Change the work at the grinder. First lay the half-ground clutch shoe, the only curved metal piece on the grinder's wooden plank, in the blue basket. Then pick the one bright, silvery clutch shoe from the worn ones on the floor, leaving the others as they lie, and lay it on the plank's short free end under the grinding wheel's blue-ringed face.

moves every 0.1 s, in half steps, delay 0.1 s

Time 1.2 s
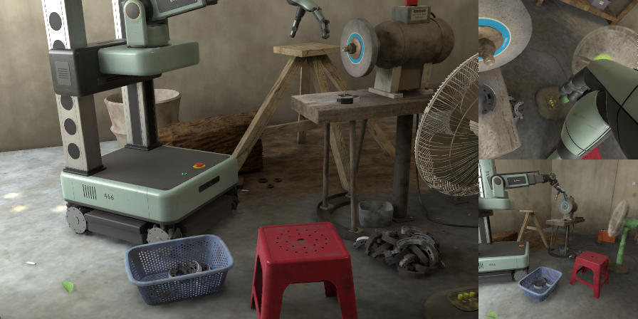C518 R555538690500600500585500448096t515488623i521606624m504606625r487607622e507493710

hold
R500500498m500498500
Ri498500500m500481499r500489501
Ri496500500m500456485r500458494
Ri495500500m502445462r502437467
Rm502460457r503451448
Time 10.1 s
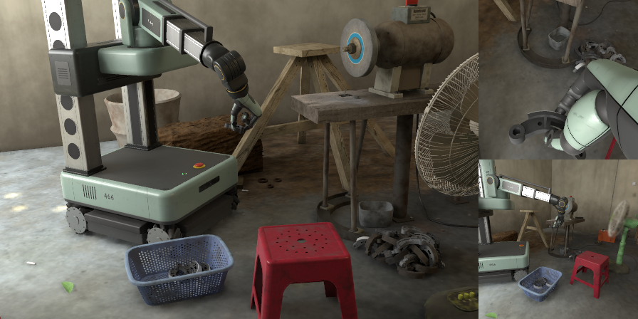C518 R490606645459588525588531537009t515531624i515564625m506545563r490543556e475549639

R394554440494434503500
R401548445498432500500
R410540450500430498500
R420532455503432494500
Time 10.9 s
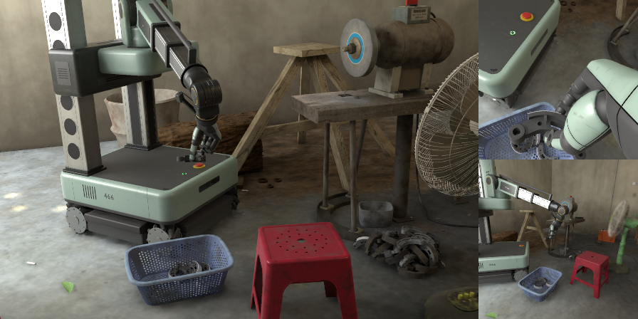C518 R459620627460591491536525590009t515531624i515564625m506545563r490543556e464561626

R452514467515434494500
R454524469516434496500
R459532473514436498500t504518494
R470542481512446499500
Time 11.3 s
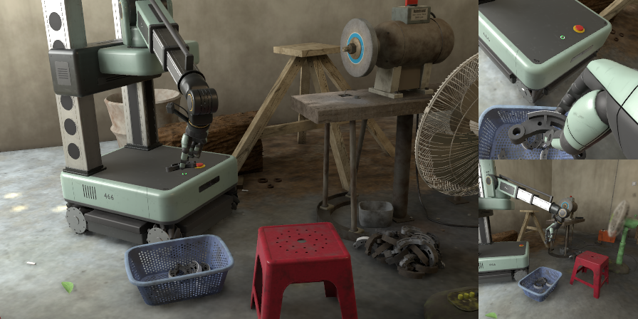C518 R451624621469594485498515599009t516531624i515564625m506545563r490543556e463566623

R482546488508460501500
R493534495504478502500
R498516498500490502500
Rt501518494
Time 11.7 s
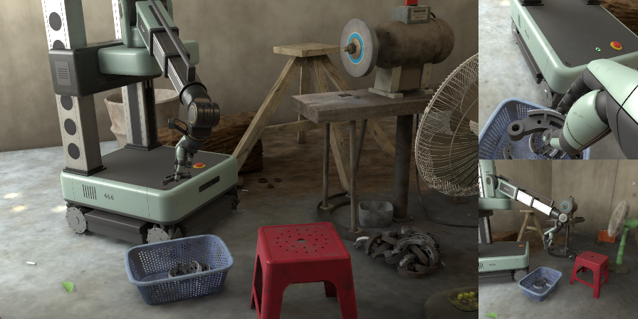C518 R448632619473595483476510596009t518531624i515564625m506545563r490543556e464572623

hold
hold
R500500500
R500506500
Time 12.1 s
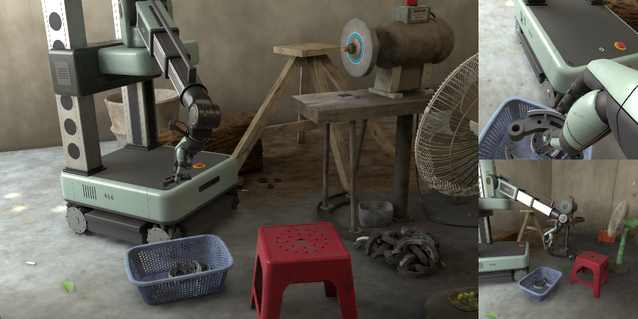C518 R448632619473595483475511596009t517531624i515564625m506545563r490543556e464572623

R500514500e500514500
R500522500e500524500
R502530500e498534500
R502540500e500542500
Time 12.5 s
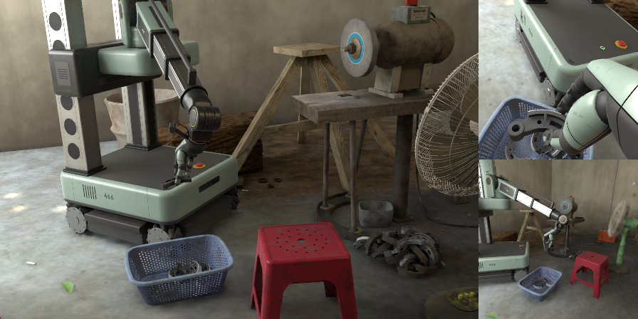C518 R448635618473595482475511596009t517531624i515564625m506545563r490543556e464576623

R500546500t500518494e498548500
R500556500e500556500
R500558500e500558500
R500552500e500552500
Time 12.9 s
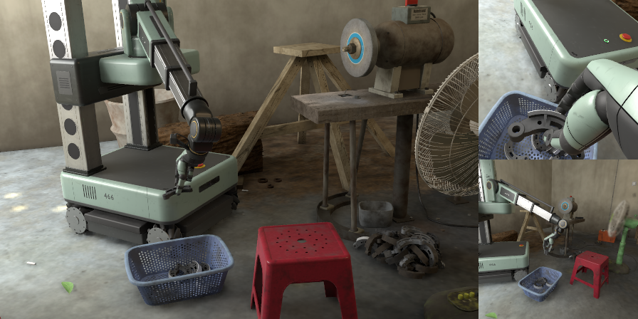C518 R448643618473595483475511596009t516531624i515564625m506545563r490543556e464583623

R500540500e500542500
R500542500e498544500
R502550500e500552500
R502554502e500554500
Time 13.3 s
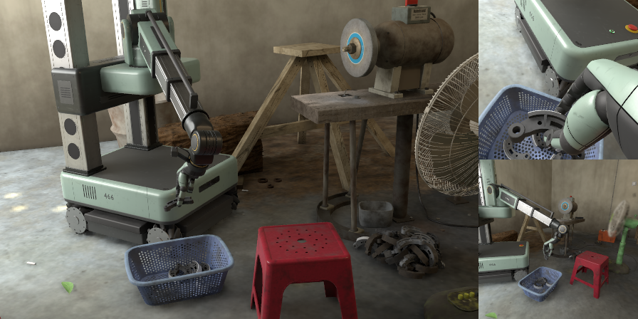C518 R448653618473595483475511596009t516531624i515564625m506545563r490543556e464594623

R500552502e500554502
R500552500e500552500
R500546500e500546498
R500546500e498548500
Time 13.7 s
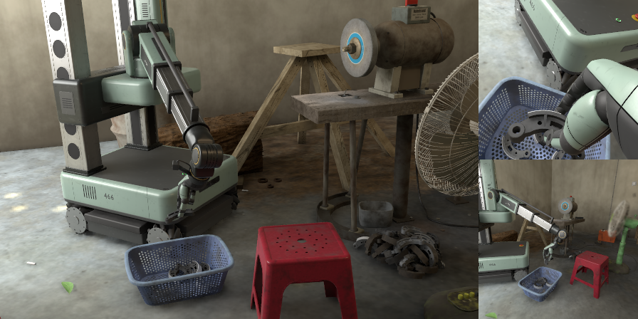C518 R448663619472595483475511596009t516531624i515564625m506545563r490543556e464604623

R500548500e498550500
R500550500e500550500
R500542500e500542500
R500528500e500530500
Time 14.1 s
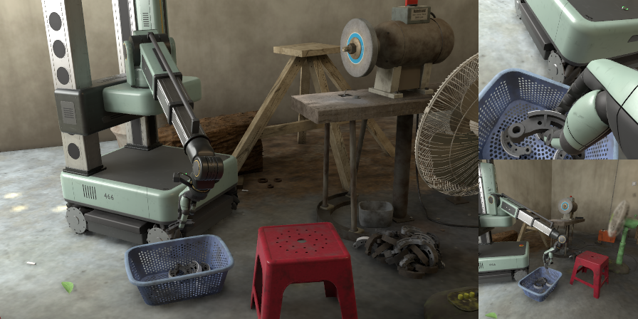C518 R448672619472595483475511596009t516531624i515564625m506545563r490543556e464613623

R500534500e498536500
R502544500e500546500
R502550500e498552500
R500540500e500542500
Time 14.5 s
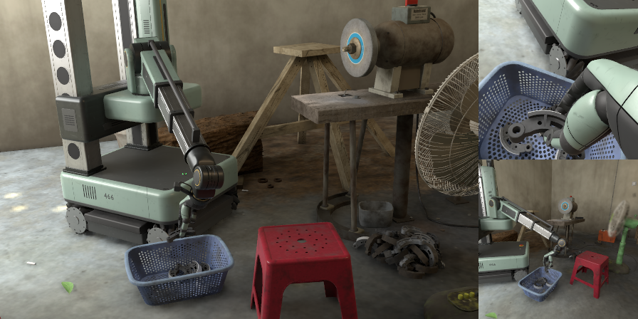C518 R448679619473595483475511596009t516531624i515564625m506545563r490543556e464620623

R500540500e498542500
R500546500e498548500
R500550500e498552500
R500546500e498548500
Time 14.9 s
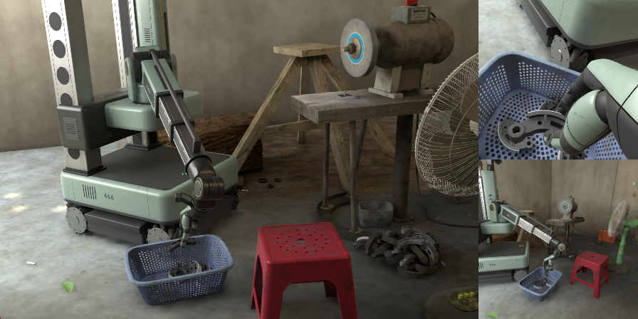C518 R448687618473595483475511596009t516531624i515564625m506545563r490543556e464628623

R500542500e500544500
R500544500e498546500
R500546500e500548500
R500550500e498552500
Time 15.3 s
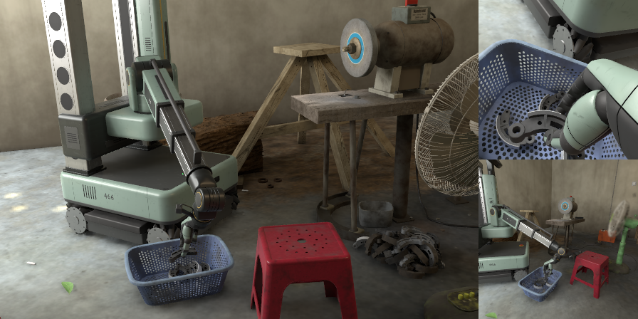C518 R448695618473595483475511596009t516531624i515564625m506545563r490543556e464637623

R500552500e500552500
R502542500e500544500
R502538500e500540502
hold
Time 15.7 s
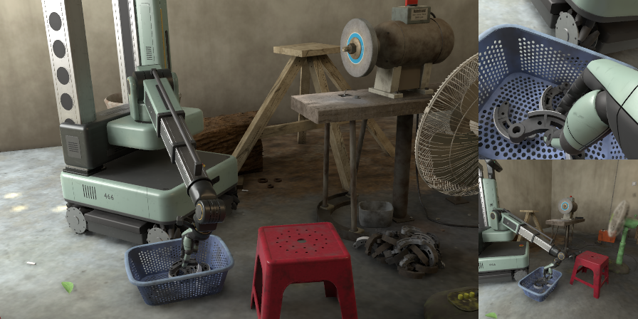C518 R448703618472595483475511596009t516531624i515564625m506545563r490543556e464643623

Re498512500
R500506500e498508500
R500512500e496516500
R500526500e496530500
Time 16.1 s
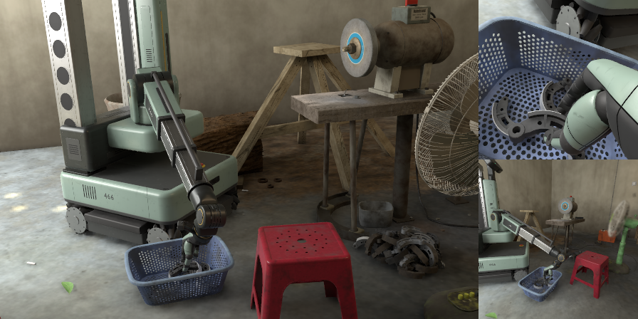C518 R448707618473595483475511596009t516531624i515564625m506545563r490543556e464647623

R500534500e500536500
R500532502e498536502
R500524502
R500514500e500516500
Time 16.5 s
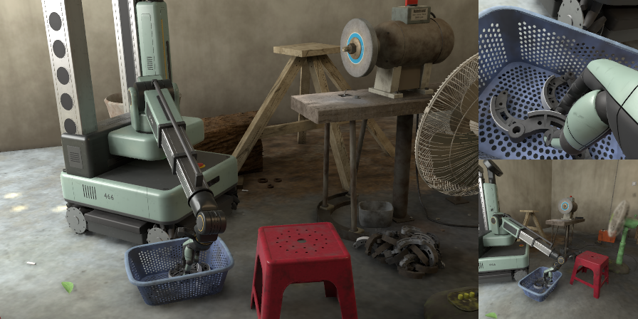C518 R448713619473595483475511596009t516531624i515564625m506545563r490543556e464653623

hold
R500502500
hold
hold
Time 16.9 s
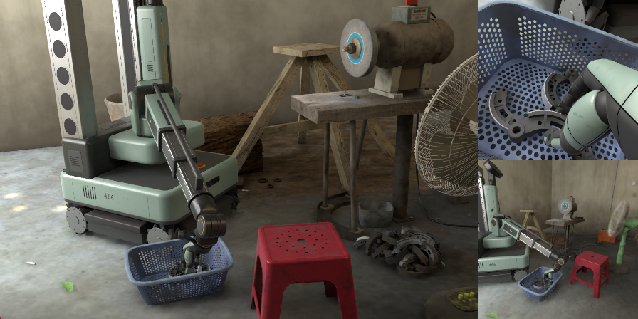C518 R448714619472595483475511596009t516531624i515564625m506545563r490543556e464654623

hold
R505508495
R509518491498500500500
R511526491498500502500
R509530493498500502500
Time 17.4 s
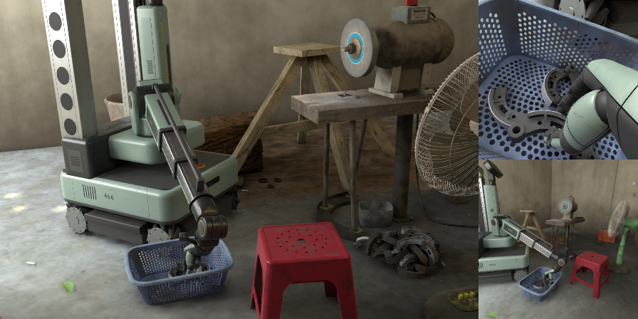C518 R449716618472594482475511596009t516531624i515564625m506545563r490543556e464656622

R506532497
R504532498t501516495
R502526500t501515496i503484495
R500520500t500511497i502488496
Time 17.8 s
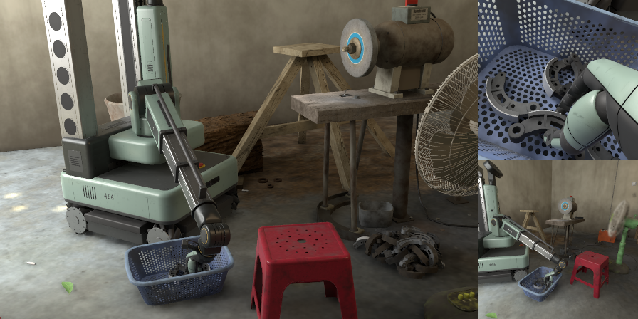C518 R450722617472594482475511596009t516531624i515564625m506545563r490543556e466662621

R500512500t500504499i500496499
Rt501500500i499500500
R500500500t501500500i500501500
Rt501500500i500501500
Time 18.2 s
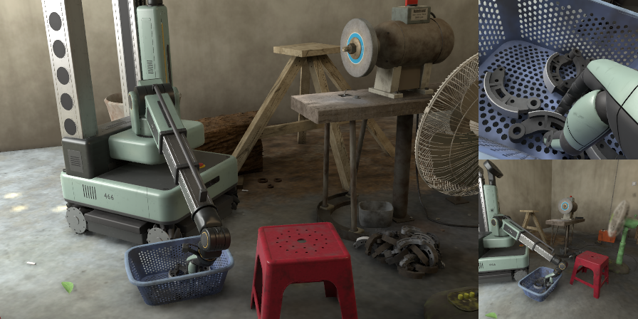C518 R450724617472594482475511596012t516529625i515566625m506545563r490543556e466663621

Rt500500499i500501500
Rt500498500i500502500
Rt500498500
hold
Rt500498500m500499504r500499504
Ri500499500m500499506r500498506
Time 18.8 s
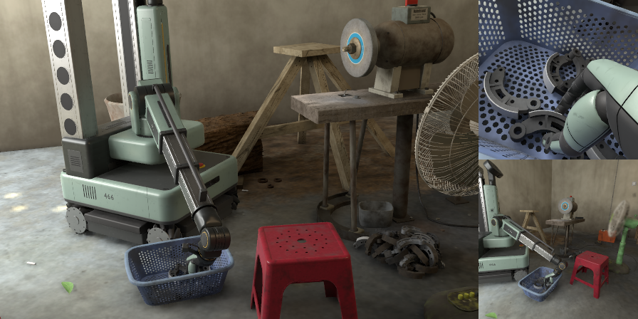C518 R450724617472594482475511596015t516527625i515568625m506544563r490542557e466663621

Rm500500506
Rm500499503
Rm500500502
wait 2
R500474500
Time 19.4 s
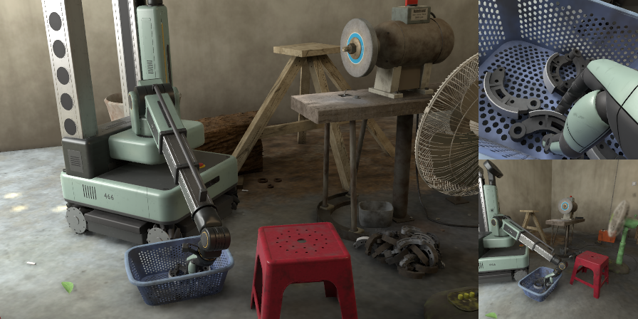C518 R450724617472594482475511596015t516526625i515568625m506543569r490541562e466663621

R500448500
R502414500
R504392504498502500500t499499500i500501500m500500501r500500501
R519382510492510499500t499497500i500503500m500500502r500500502
